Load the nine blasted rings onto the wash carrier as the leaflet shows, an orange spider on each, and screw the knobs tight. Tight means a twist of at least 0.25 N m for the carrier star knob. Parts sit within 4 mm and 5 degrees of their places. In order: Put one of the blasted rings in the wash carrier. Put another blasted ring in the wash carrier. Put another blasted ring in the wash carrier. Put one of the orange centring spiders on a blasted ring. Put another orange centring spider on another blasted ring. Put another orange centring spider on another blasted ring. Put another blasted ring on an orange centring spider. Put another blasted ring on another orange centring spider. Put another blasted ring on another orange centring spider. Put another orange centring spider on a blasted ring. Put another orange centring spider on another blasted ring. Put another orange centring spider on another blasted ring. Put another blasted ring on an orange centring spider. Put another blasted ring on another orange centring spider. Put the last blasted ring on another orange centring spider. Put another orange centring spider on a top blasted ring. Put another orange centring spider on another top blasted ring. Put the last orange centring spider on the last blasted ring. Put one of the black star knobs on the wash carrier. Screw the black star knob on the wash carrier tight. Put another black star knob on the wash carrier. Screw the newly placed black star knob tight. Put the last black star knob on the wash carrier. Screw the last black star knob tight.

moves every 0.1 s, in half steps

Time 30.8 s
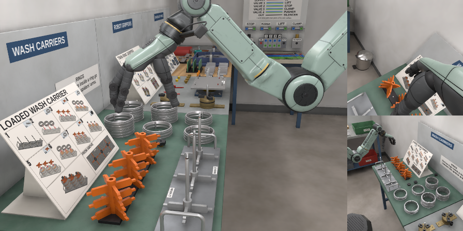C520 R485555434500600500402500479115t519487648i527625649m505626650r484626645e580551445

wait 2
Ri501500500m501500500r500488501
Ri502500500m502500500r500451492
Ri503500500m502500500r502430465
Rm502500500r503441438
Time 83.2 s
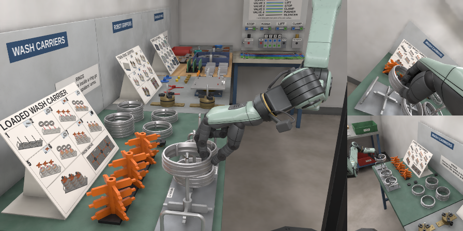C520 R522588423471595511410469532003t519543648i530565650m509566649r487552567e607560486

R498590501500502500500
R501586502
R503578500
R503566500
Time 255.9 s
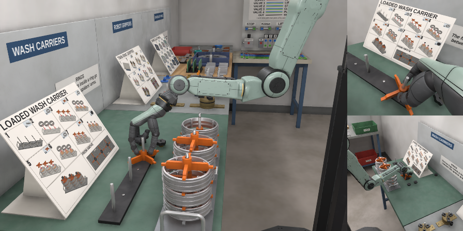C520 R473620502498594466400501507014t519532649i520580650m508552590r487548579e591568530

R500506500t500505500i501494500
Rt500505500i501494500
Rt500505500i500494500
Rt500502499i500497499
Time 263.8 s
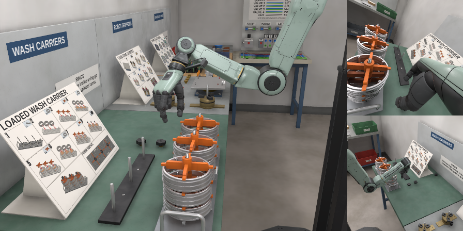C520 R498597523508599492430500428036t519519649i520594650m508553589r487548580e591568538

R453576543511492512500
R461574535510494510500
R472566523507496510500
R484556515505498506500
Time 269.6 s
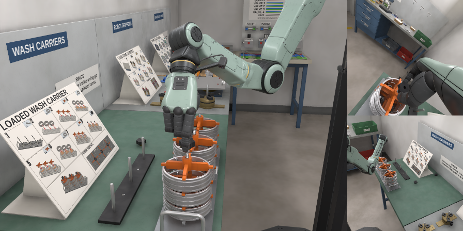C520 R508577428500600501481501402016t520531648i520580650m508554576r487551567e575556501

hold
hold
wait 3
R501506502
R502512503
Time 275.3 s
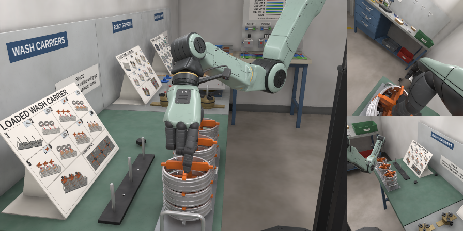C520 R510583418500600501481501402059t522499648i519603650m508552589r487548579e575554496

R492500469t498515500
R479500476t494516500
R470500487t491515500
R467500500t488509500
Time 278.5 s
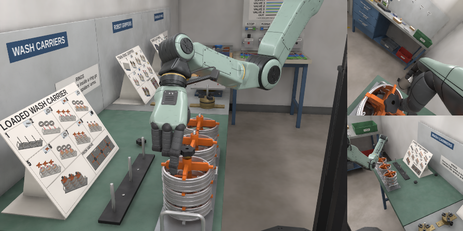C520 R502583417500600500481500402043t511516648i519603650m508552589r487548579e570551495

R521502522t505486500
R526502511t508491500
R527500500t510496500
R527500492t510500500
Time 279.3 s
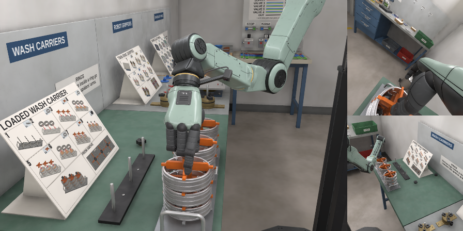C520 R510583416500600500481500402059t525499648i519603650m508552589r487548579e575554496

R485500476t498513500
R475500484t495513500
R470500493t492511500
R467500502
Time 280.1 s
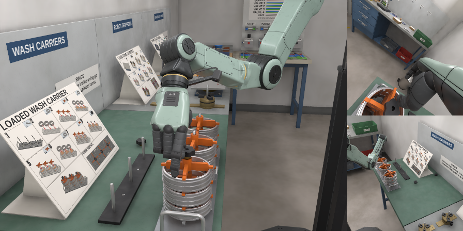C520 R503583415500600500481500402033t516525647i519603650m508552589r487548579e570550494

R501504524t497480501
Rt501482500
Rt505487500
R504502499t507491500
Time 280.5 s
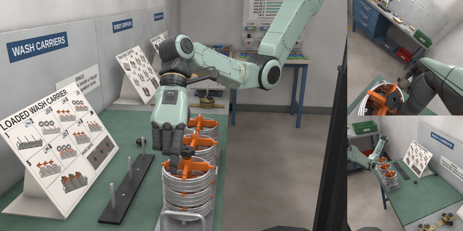C520 R502583418500600500481500402053t511505648i519603650m508552589r487548579e570551496

Rt509495500
R510502507t510499500
R518500514t510502501
R524500512t509504501
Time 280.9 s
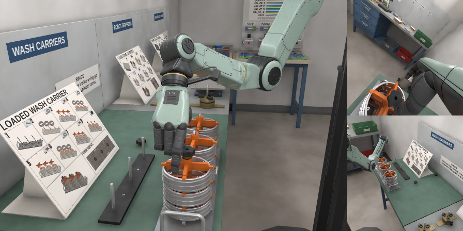C520 R504583419500600500482500402058t516501648i519603650m508552589r487548579e571553497

R528500504t507506501
R528502494t506508501
R524502485t505510501
R516500478t504512501
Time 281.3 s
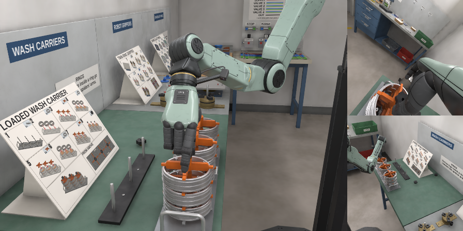C520 R509583419500600500481500402058t521500648i519603650m508552589r487548579e575555498

R508500474t502514501
R497500472t499515500
R486500475t496514500
R478500481t494511500
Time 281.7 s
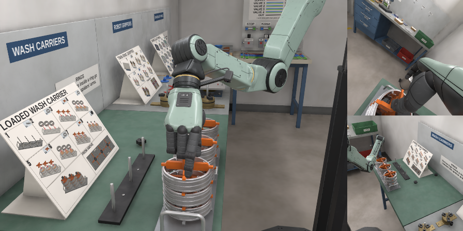C520 R510583414501600500481500402048t528511649i519603650m508552589r487548579e574553495

R472500489t491507500
R468500501t490502500
R470502513t490497500
R476502521t491492500
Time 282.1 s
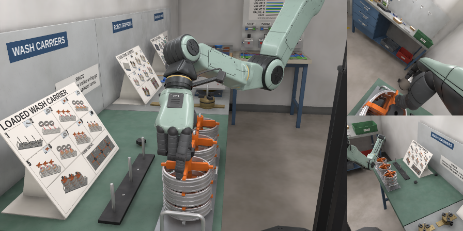C520 R505583412500600500481500402035t523524648i519603650m508552589r487548579e571550493

R485502526t493487500
R493504528t496483500
R500504527t500480500
R506504521t504480500
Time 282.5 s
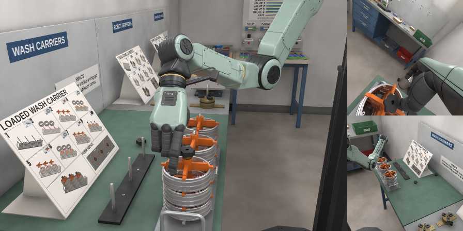C520 R502583417500600500481500402043t512515648i519603650m508552589r487548579e570551495

R510502513t507484500
Rt508490500
Rt508496500
R492500513t507500500
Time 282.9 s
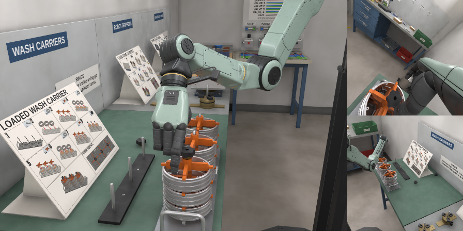C520 R503583419500600500481500402059t516500648i519603650m508552589r487548579e571552496

R483500528500498500500t506503500
R498498531500480500500t502506501
R523498528500456500500t498507501
R535498526500446500500t498506501
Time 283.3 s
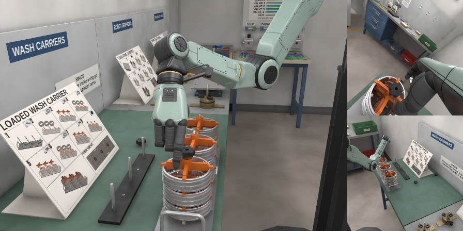C520 R504583424500600500498500400054t521505649i519603650m508552589r487548579e569551499

R535498523502446499500t498504500
R524498515502464499500
hold
R501500502
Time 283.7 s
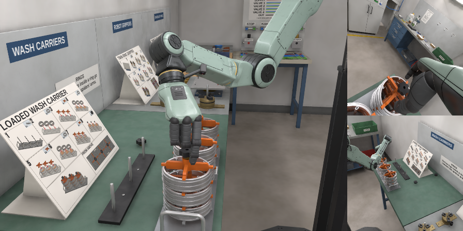C520 R509583428499600500524500403050t519509649i519603650m508552589r487548579e567550499

hold
hold
R502502499500508500500t500501500
R502504499500516500500t500505500i500496500
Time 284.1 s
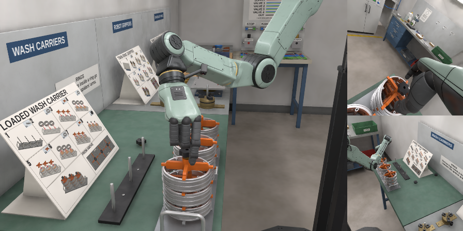C520 R509583428500600500520500402049t519509649i519603650m508552589r487548579e567551499

R501504502500518500500
R500502500500516500500t500505500i500496500
R500500500500510500500t500505500i500496500
Ri500495500
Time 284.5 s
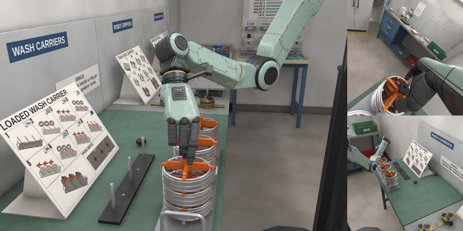C520 R509583428500600500511500401040t519516649i519597650m508552589r487548579e570553500

R500500500t500504500i500495500
Rt500504500i500495500
Rt500504500i500495500
Rt500504500i500494500
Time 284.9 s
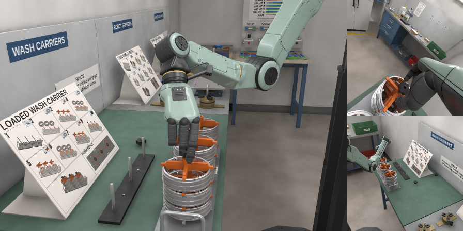C520 R509583428500600500511500401032t519520649i520591650m508552589r487548579e570553500

Rt500504500i500494500
Rt500504500i500494500
Rt500504500i500494500
Rt500504500i500494500
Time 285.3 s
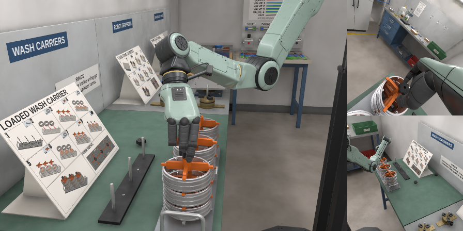C520 R509584428500600500511500401024t519525649i520584650m508552589r487548579e570553500

Rt500504500i500494500
Rt500504500i500494500
Rt500504500i500498500
Rt500504500
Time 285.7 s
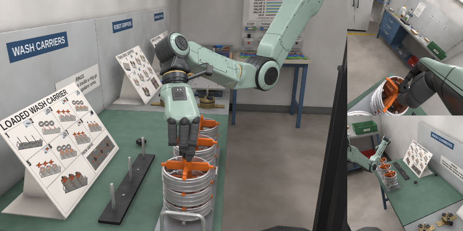C520 R509583428500600500511500401018t519530649i520582651m508552589r487548579e570553500

Rt500505500
Rt501512497i502483496m500500499r500500499
R500500500500504500500t502525492i505470490m500500496r500500497
R500500500500522500500t504536487i508460483r500500496
R501500502500544500500m500500496
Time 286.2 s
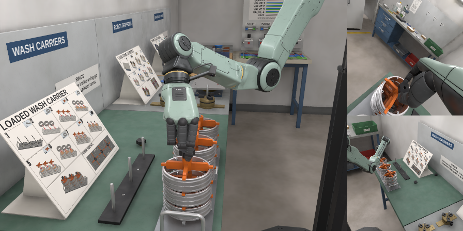C520 R509584427500600500499500400015t518532648i520578650m508552586r487548576e571554501

R501500502500562500500t504537487i507462484m500500496r500500497
R500500503500572500500t506537486m500500496r500500497
R500500503500576500500m500500496r500500497
R500500503501576502500m500500496r500501497
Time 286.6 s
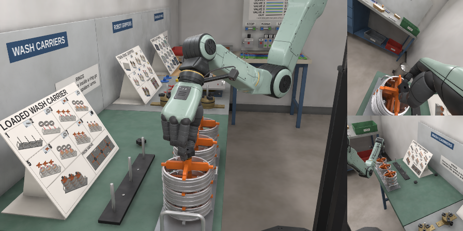C520 R509584428501600500447500415014t517532648i521579650m508552581r487548573e582560503

R500500503501574502500m500500496r500501497
R501500502501574502500
R501500502501574502500t508536487m500501497r500501497
R500500503501574502500
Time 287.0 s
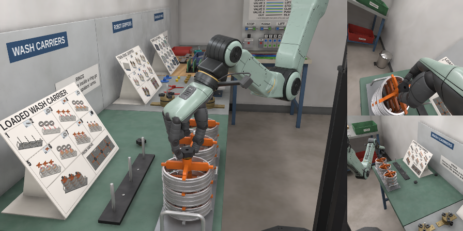C520 R508584428500600499410500457015t518532648i522579650m508553576r487550569e589562501

R500500503501570502500
R501500502503562500500r500502499
R501500502503546500500
R500498500500522500500
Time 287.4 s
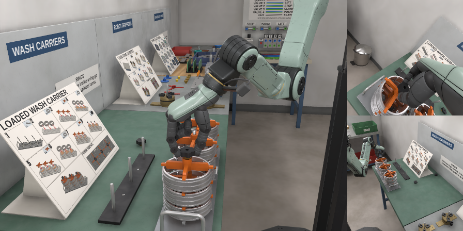C520 R508584428500600500400500496015t518532648i522579650m508553576r487552567e590560494

hold
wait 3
R501498502
hold
Rt508536486m500501500
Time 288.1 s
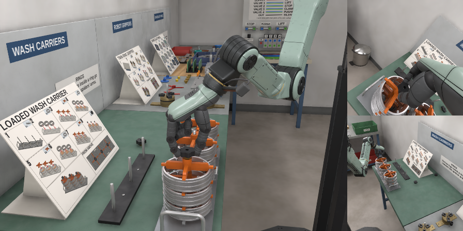C520 R508584428500600500400500496015t518532648i522579650m508553576r487552567e590560494

hold
hold
R501498502502522499500
R501498502502544499500
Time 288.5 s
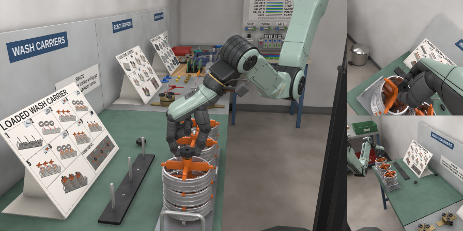C520 R508584428500600500400500503015t520532648i521579650m508554576r487552567e589559493

R500498500500564500500
R503498500500578500500
R501498502501574502500
R501498502503558500500
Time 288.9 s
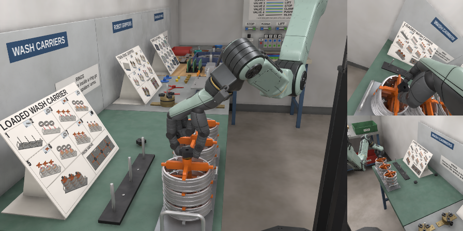C520 R508584428499600499415500553015t519532648i522578650m508554576r487552567e586552482

R501496502502536499500
hold
Rt510537486
hold
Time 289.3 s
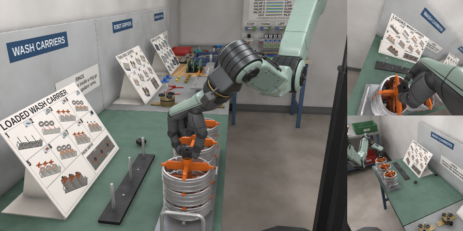C520 R508584428500600500424500565015t519532648i522578650m508554576r487552567e583549479

Rt509533489i505466487
Rt503516496i501484495
Rt498500500i501500500
R501496502t498500500i501500500
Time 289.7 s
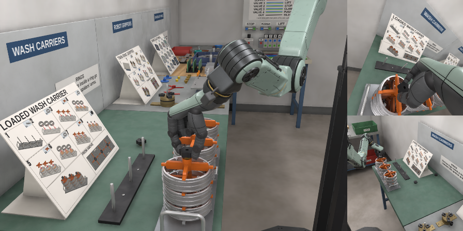C520 R508584428500600500424500565017t520531649i520579650m508554576r487552567e583549479

Rt499500500i501500500
Rt500500499i501500500
Rt499499499i500501499
Rt500496499i500505499m500499502r500499502
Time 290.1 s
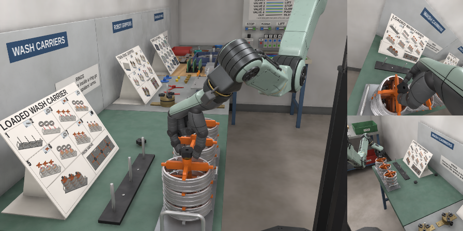C520 R509583428500600500424500565020t519528648i521581650m508554576r487552567e583549479

Rt500493500i499509499m500499506r500498506
Rt500492500i498510500m500500507r500497508
Rt500498500i498503500m500500507r500498508
Ri499500500m500500507r500499506
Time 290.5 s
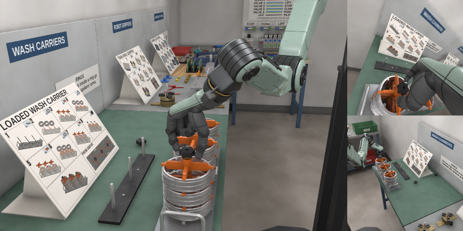C520 R509583428500600500424500565030t519522648i519590650m508553584r487549577e583549479

Rm500499506
R500500500500498500500m500500503r500500502
R500500500500488500500t500500501m500500502
R500500500500470500500m500500501
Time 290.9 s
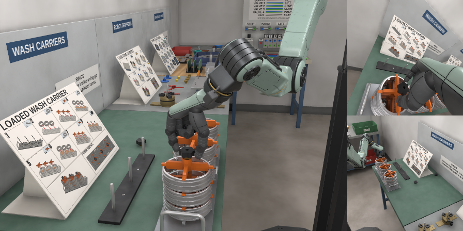C520 R508583428500600500420500560029t519523649i520589650m508553589r487549579e584550479

R500500500500450500500
R500498500500432500500
R501500502500422500500
R501500502497420500500
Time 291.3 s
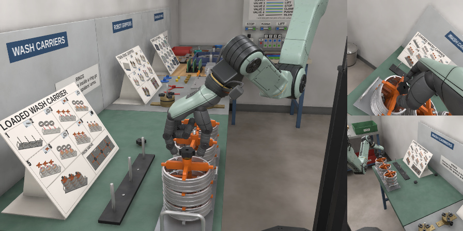C520 R509583428500600501401500511029t519523649i520589650m508553589r487549579e588557489

R500500500497420500500
R500500500498422501500
R500500500498424501500
R500500500497426500500
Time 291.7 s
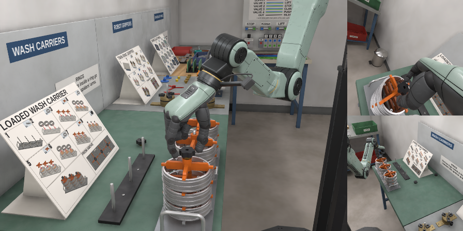C520 R509583428500600501412500453029t519523649i520589650m508553589r487549579e589562499

R500500500499426498500
R500500500499426498500
R500500500499426498500
R500500500499426498500
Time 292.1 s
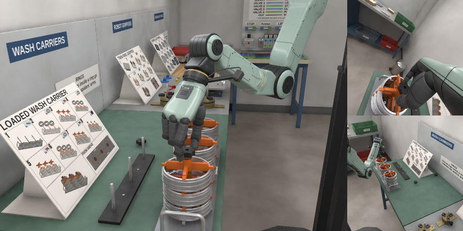C520 R509583428499600501450501413029t519523649i520589650m508553589r487549579e584561503

R500498500498430497500
R500498500498440497500
R500500500499458498500
R498500501499480498500
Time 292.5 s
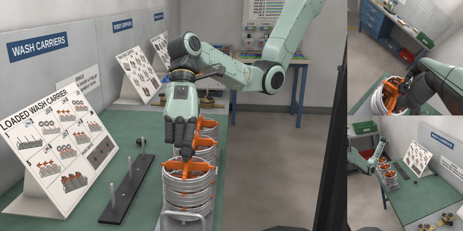C520 R509583428500600500487500401029t519523649i520589650m508553589r487549579e576557502

hold
hold
R500500500500500500500t501504500i500498500
R500502500t500506500i500496500
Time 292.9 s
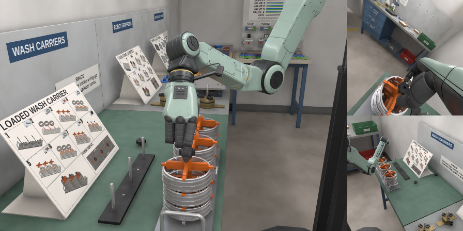C520 R509583428500600500488500401027t519525649i520589650m508553589r487549579e575556502

Ri500496500
Rt500505500i500496500
Rt500505500i500496500
Rt500505500i500496500
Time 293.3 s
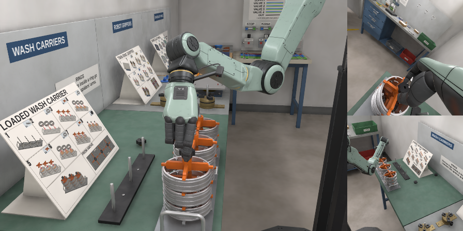C520 R509583428500600500488500401018t519531649i520584650m508553589r487549579e575557502

Rt500500499i500496500
Ri500495500
Rt501508498i501494499
Rt502523494i503481494m500500497r500500497
Rt504536488i505470489m500500496
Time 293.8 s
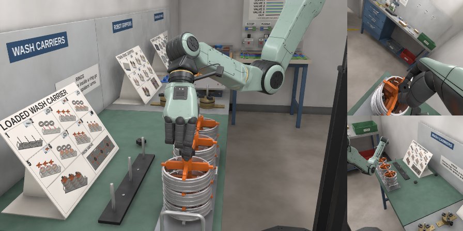C520 R509583428500600500488500401016t519532648i520581650m508553588r487549579e575557502

Rt504539486i506466487r500500496
R500498500500504500500m500500496r500500497
R500498500500522500500t505537486m500500496r500500497
R502500499500540500500m500500496r500500497
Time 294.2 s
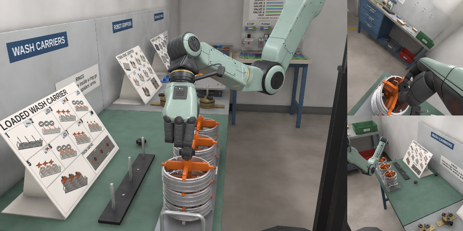C520 R509583428500600500481500402014t518534648i523580650m508553583r487549574e576557502

R502500499500558500500i504466486m500500496r500501497
R499500498500570500500
R497500500501574502500t511537486m500500497r500501497
R497500502501574502500t512537486m500500497r500501497
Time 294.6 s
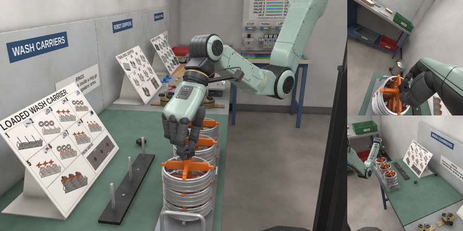C520 R509583428501600500437500422014t514534648i522580650m508553579r487550571e585562503

R497500502501574502500
R497500502501568502500t514537486m500501498r500501498
R497500502501558502500
R498498504501540502500
